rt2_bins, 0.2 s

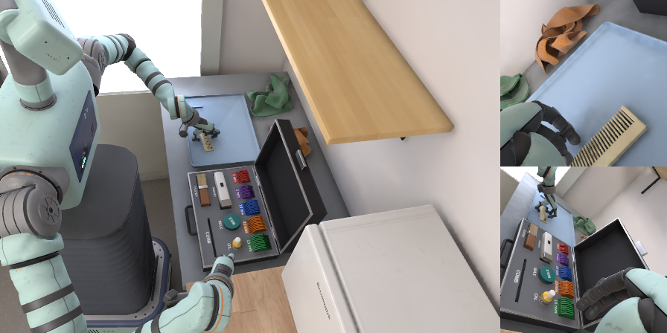R 421 -291 242, 3 10 -99, 35 93 11, 50, tips 13 8 105, 18 70 106, 3 71 105. L 368 326 4, 0 -1 -100, -95 -30 0, 27, tips 13 -12 91, 13 -66 91, 5 -37 62. Base. Camera 381 -592 1061, 11 60 -79, 99 -3 12

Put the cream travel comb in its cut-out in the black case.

0 128 128 128 128 128 128 99 129 129 128 128 128 128 128 127 128 128 128 127 128 128 128 172 128 126 128 128 128 128 128 128 128 128 128 128
